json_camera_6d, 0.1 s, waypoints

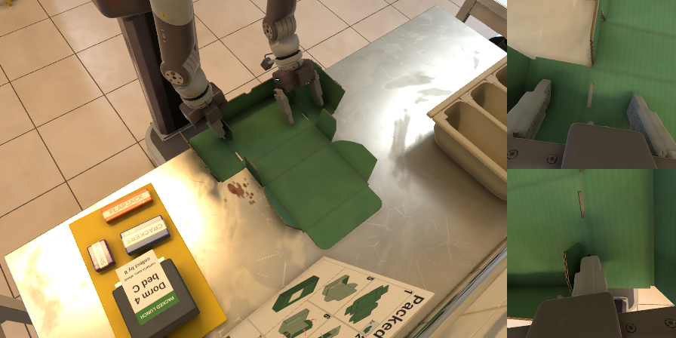R -87 -96 891, 26 50 83, -77 63 -14, 0. L 134 -159 953, 33 81 48, -81 51 -31, 93. Base. Camera 776, 4 -48 -88
{"right": {"position": [-0.087, -0.096, 0.891], "rotation": [0.587, 0.603, -0.540, -0.768, 0.626, -0.137], "gripper": 0.000}, "left": {"position": [0.134, -0.159, 0.953], "rotation": [0.493, 0.285, -0.822, -0.806, 0.506, -0.308], "gripper": 0.093}, "base": [0.000, 0.000, 0.000]}

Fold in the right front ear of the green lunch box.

{"right": {"position": [-0.064, -0.119, 0.915], "rotation": [0.596, 0.691, -0.409, -0.787, 0.604, -0.128], "gripper": 0.000}, "left": {"position": [0.132, -0.155, 0.963], "rotation": [0.491, 0.284, -0.823, -0.806, 0.507, -0.306], "gripper": 0.094}, "base": [0.000, 0.000, 0.000]}
